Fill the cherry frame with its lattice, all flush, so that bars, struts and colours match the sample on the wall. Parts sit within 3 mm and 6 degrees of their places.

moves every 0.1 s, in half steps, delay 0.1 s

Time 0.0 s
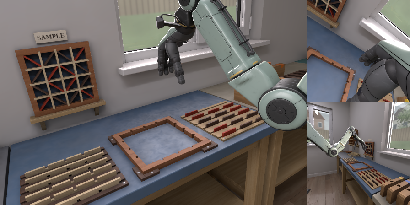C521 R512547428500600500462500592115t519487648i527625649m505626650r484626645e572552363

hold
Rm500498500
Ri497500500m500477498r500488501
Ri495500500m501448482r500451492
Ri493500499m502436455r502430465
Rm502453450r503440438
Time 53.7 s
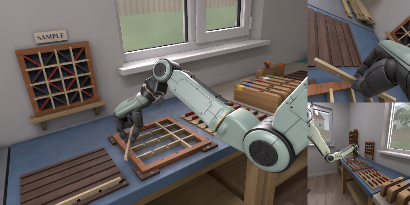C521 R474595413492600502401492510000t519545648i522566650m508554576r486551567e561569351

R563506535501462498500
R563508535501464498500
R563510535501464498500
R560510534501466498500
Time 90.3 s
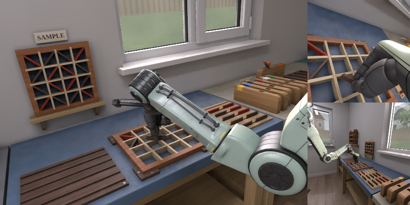C521 R493598418500600506527494596000t519544648i522565650m508554575r487552568e556572339

R453512473500514500500
R474510485
R490506493497502501500
hold
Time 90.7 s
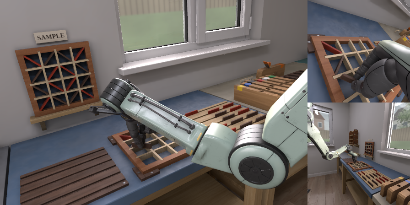C521 R482600412501600506538494592000t519544648i522565650m508554575r487552568e547567339

hold
R500500500
R500500500501500498500
R497502501501502492500
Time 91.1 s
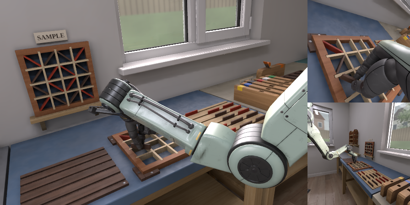C521 R482600412500600505539495592000t519544648i522565650m508554575r487552568e547567339

R497504503499504487500
R495506502497504486500
R497508501498502490500
R496506500
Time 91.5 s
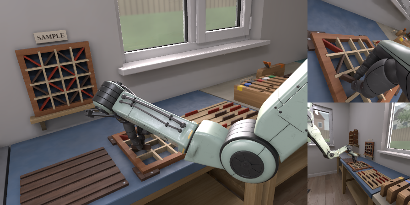C521 R482601412509600505541492591000t519544648i522565650m508554575r487552568e543565341

R495502502
R497502501502500505500
R502506501502500510500
R504512500503500512500
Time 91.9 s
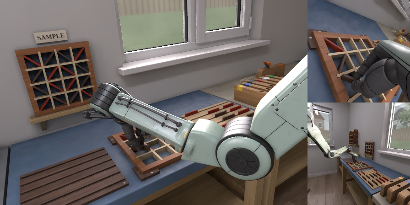C521 R481602412509599505541492591000t519544648i522565651m508554575r487552568e542564341

R505518498503500512500t504512496
R503520499
R500518500501500503500
R500512500
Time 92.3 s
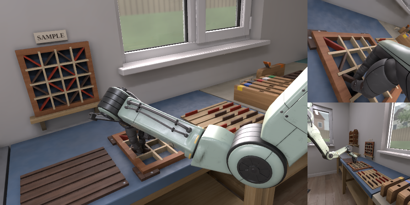C521 R482606412501600507541493591000t519544648i522565651m508554575r487552568e547567339

hold
hold
Rt502509498i501491497
R500500500t501503499i501497499
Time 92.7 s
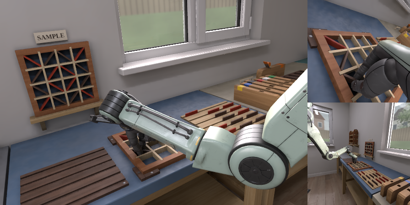C521 R482607412501600507541493591000t519544648i522565651m508554575r487552568e547568339

Rt500499500i500501500
hold
Rt500499500
Ri500501500
Rt500497500i499503500
Rt501494500i499508499m500498503r500498503
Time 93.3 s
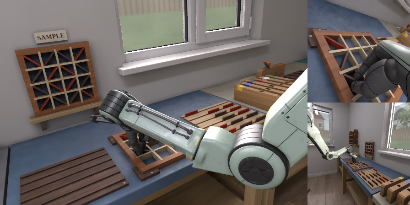C521 R482607412501600507541493591000t519541648i522567651m508554575r487552568e547568339

Ri499508499m500499505r500499506
Rt500497500i499505500m500499510r500499506
Rt500501500r500499507
Rm500500504r500498505
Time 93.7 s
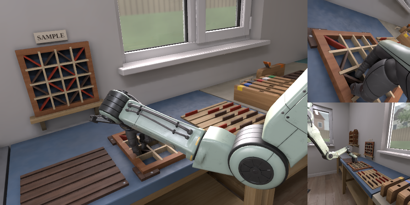C521 R482607412501600507541493591007t520537648i521574650m508552583r487551574e547568339

Rm500500503r500498505
Rm500500503
hold
Rm500500503
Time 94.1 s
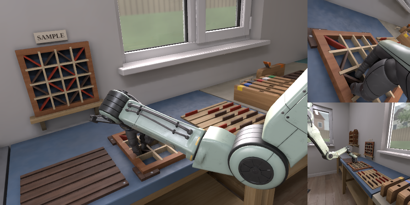C521 R482607412501600507541493591006t520538648i521574650m508552588r487548580e547568339

R500498500
R500492500
R500486500
R500476500
R504470502500498500500
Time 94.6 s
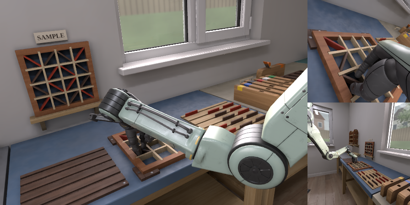C521 R482605412501600507541493591006t520538648i521574650m508552590r487548580e547567339

R522472509500490500500
R545478517500482500500
R569484527500476500500
R585486536500474500500
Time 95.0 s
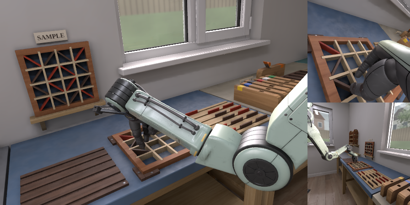C521 R487599414500600507534493594006t520538648i521574650m508552590r487548580e551570338

R592490539500474500500
R593494537500472500500
R591496536500472500500
R590496538501474498500
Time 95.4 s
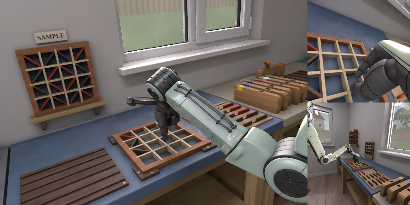C521 R506597422499600506514494599006t520538648i521574650m508552590r487548580e567576336

R592498539501474498500
R593500537500474500500
R591502536500474500500
R591502536500472500500
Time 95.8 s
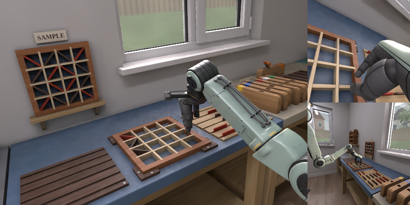C521 R527596430497600506493494600006t520538648i521574650m508552590r487548580e579578333

R592504539500472500500
R590506538501474498500
R583510535501476498500
R572512530500478500500
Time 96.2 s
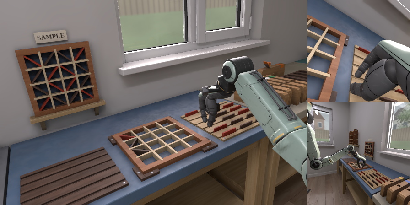C521 R547597439496600505472494596006t520538648i521574650m508552590r487548580e586579334

R552512522500486500500
R529512512501494498500
R513508505
hold
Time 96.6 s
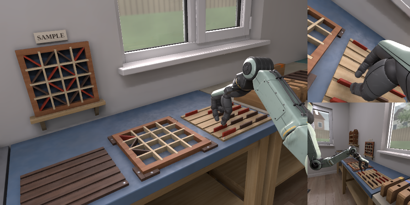C521 R559600444496600504461494592006t520538648i521574650m508552590r487548580e589578337

R499500497500500500500
hold
R500502500
R501514498
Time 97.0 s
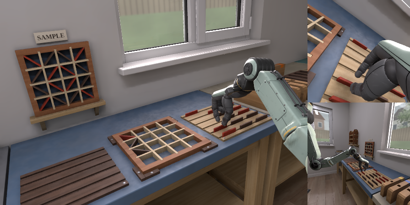C521 R560600444496600505461494592006t520538648i521574650m508552590r487548580e589578337

R499524497t500501500i501497500
R499524497t500504500i501494500
R500518500
R500512500t500504500i501494500
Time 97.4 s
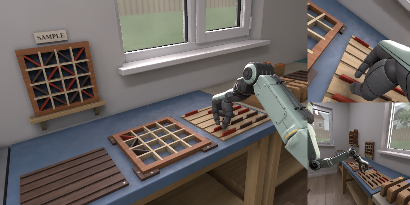C521 R560604443496600504461494592003t520539648i522571651m508552590r487548580e589579335

Rt500504500i501494500
Ri500494500
R500500500t499500500i500498499
R500492500t500504498i501494497m500500499r500500499
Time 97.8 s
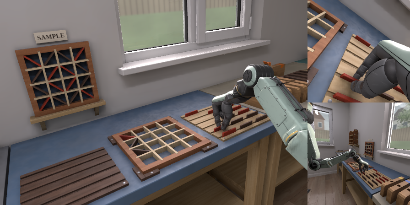C521 R560606443496600505461494592000t520543649i522566651m508552590r487548580e589579335

R500482500t501510497i502490496m500500496r500500497
R500468500t502516495i502490496r500500496
R497462497500498500500i501492496m500500496
R479468487500492500500t502515496m500500496r500500497
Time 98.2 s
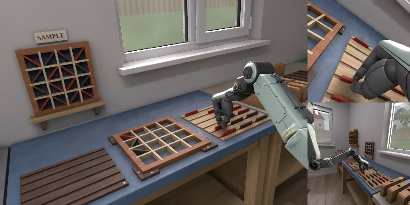C521 R560602443496600505461494592000t519540649i523561650m508552587r487548577e589579336

R460480477500484500500m500500496r500500497
R439488464500478500500m500500496r500500497
R423492452500474500500m500500496r500501497
R418494448500474500500i501493497m500500496r500501497
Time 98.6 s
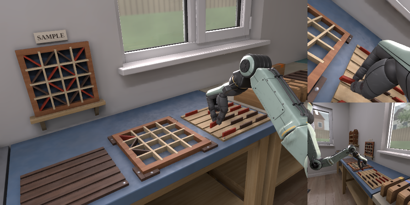C521 R551597438496600504451494587000t519541649i523561650m508552582r487548573e588579336

R418498448499474502500
R417500450499474502500i501493497m500501497r500501497
R417500450499474502500
R417502450499474502500
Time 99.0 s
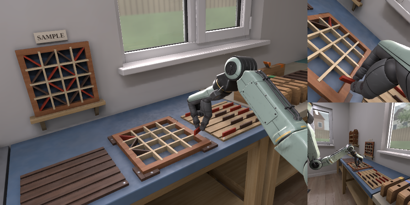C521 R533596427495600504435494575000t519541649i523561650m508553578r487550570e585579333

R417504450499474502500i501493497m500501499r500502499
R417504450499474502500
R417504450499476502500
R417506450499476502500
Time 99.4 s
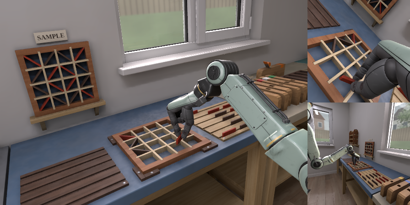C521 R514597416494600503421494561000t519541649i523561650m508554576r487552568e582579332

R417508450499474502500
R424508453499476502500
R435512459497478501500
R455512472499486502500
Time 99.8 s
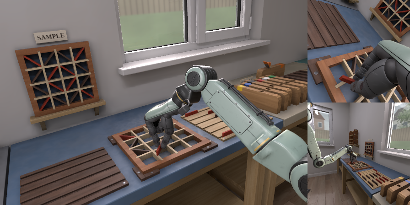C521 R494599403494600501410494543000t519541649i523561650m508554576r487552568e576578334

R474510485499494502500
R490506493
hold
R500500500
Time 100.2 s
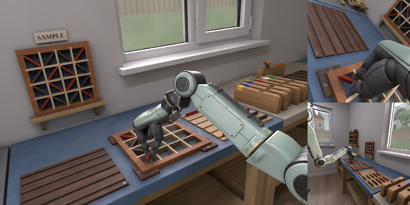C521 R489601400493600500408494539000t519541649i523561650m508554576r487552568e575578334

hold
R497500501501500498500t503515495i501494497
R493498501504504486500
R488498502504506476500
R490500502501506481500
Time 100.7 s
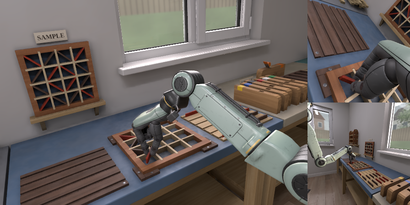C521 R488601400498600501408497540000t520541649i523561650m508554576r487552568e573577334

R497506503
R500506500504500500500
R502506496507498499500
R499504493504500500500
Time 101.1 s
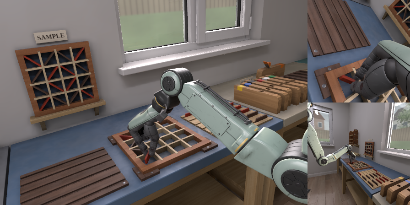C521 R487602401506600503409504542000t520541649i523561650m508554576r487552568e570576336

R499504493
R499504497495500502500
R499506502490500502500
R502514505488500502500
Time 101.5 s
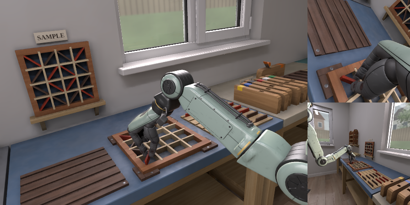C521 R487602400506600503409504542000t519541649i523561650m508554576r487552568e571577335

R502518505488500503500
R501518503492500503500
R500516500
R500510500
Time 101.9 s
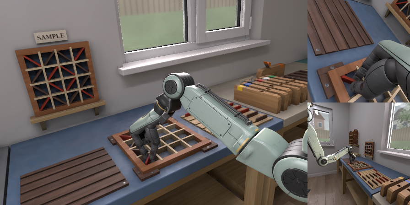C521 R487606401504600495409506542000t519541649i523561650m508554576r487552568e571576337

hold
hold
R500494500
R500484500t504516495i501495497
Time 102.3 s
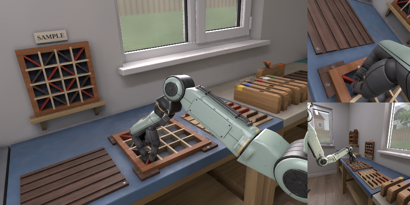C521 R487607401504600496409505542000t519541649i523561650m508554576r487552568e571576336

R500468500
R500460500
R500472500
hold
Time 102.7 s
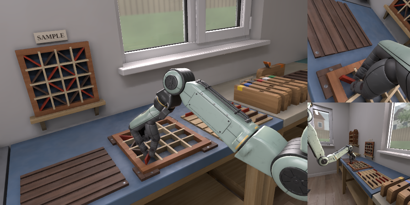C521 R487600401504600496409505542000t520541649i523561650m508554576r487552568e570576338

hold
hold
R501504498510500502500
R503508499519498506500
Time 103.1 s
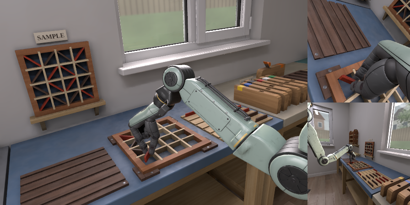C521 R487600401504600497409505542000t520541649i523561650m508554576r487552568e569576338

R503510497517498505500
R502508496511500500500
R498504495
R499504493500500500500
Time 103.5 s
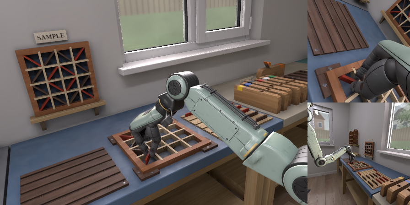C521 R488602400502600508409498541000t520541649i523561650m508554576r487552568e573578333

R499504497495500502500
R501506503490500502500
R500512504488500503500
R500518504488500503500
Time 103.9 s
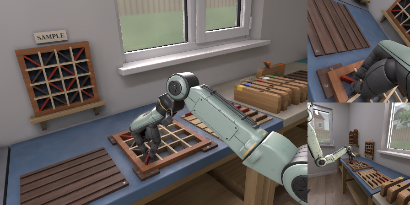C521 R488603400500600503409499541000t520541649i523561650m508554576r487552568e573577333

R501520503
R502518501
R500510500
hold
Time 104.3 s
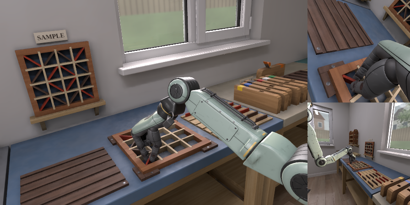C521 R488607400499600498409500541000t520541649i523561650m508554576r487552568e574577334

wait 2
Rt503512496i501496498
R500500500t501504499i500499500
Rt500499500i500501500
hold
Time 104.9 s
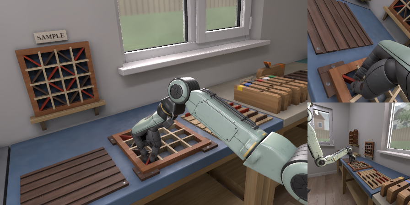C521 R488607400499600499409500541000t520541648i523562650m508554576r487552568e574577334

Rt500499500i500501500
hold
Rt501498500i499505502
R502498501t500494499i498511501m500499504r500499503
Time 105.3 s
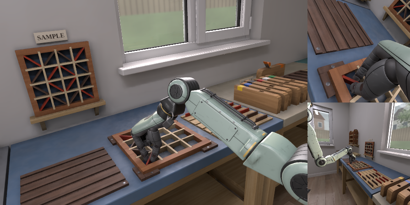C521 R488607401499600499409500541000t519538649i523561650m508554576r487552568e574577334

R502492501t500492499i497517500m500499507r500499506
R500486500t500496500i499511500m500500507r500499506
R500478500t500500501i499504500m500497506r500499506
R501470503t500502501m500498505r500498505
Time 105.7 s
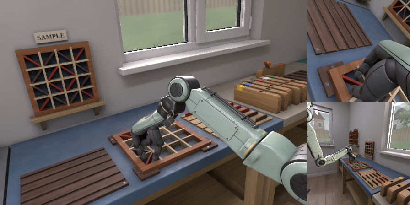C521 R488605400499600499409500541012t519532648i521572650m508553582r487551573e574577334

R517474516500506500500t500503500m500499504r500498505
R535478534500514500500t500503500
R556484552499518502500t500503500m500501502
R570486565501520503500t500503500i500499499m499501502
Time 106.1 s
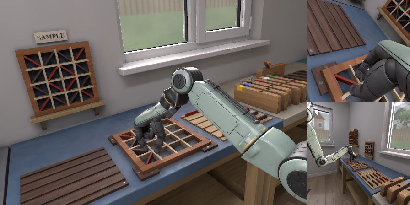C521 R492600404499600499411499546009t519535649i521575651m508551587r487548579e573577336

R575490569502520501500t500503500
R575494569503518499500
R574496571502518501500m500500501
R574496571502520501500
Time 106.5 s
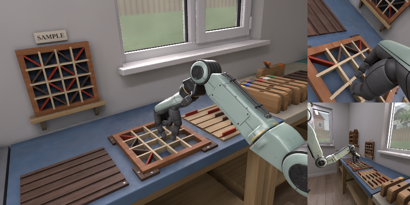C521 R508597419497600500419498558006t520538649i521573650m508552589r487548579e577577339

R575496569503520499500
R575498569501520498500
R575498569502520501500
R573498570502520501500
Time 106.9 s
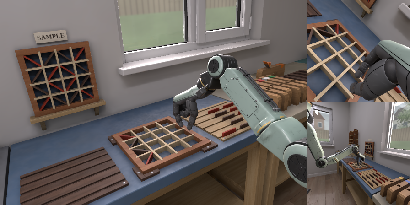C521 R525597435496600501429497570005t520538649i521573650m508552590r487548579e581576344

R573500568503520499500
R575500569503520499500
R575502569502520501500
R574504571502520501500
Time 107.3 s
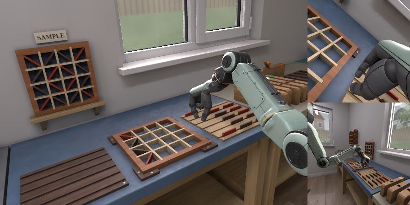C521 R542597450496600502440496580005t520538649i521573650m508552590r487548579e584574350

R573504568503520499500
R573506568504520500500
R567508563504518502500
R559510555502516501500
